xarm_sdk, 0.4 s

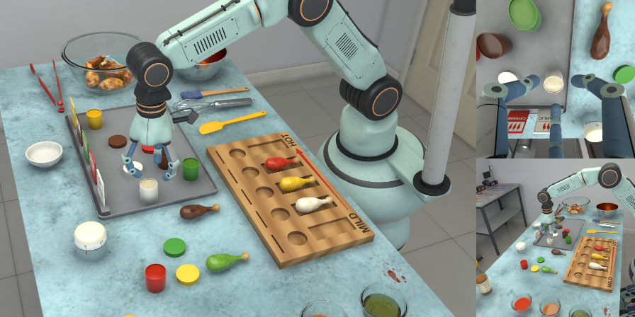R 547 40 90, -1 1 -100, 50 86 0, 54, tips 0 -35 146, 30 17 146, -30 18 146. Base. Camera 822 978 871, -36 -71 -61, -91 41 7
arm.set_servo_cartesian([547.0, 39.9, 89.6, -180.0, -0.6, 149.8])
arm.set_gripper_position(320)
arm.move_thumb(0.0, -34.8, 146.3)
arm.move_index(29.9, 17.3, 146.5)
arm.move_middle(-30.2, 17.7, 146.1)
base.move(0.0, 0.0, 0.0)

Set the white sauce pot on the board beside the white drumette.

arm.set_servo_cartesian([559.1, 36.6, 89.1, -180.1, -0.3, 149.9])
arm.move_thumb(0.0, -34.9, 146.3)
arm.move_index(30.0, 17.5, 146.4)
arm.move_middle(-30.3, 17.6, 146.0)
base.move(-0.1, 0.0, 0.0)
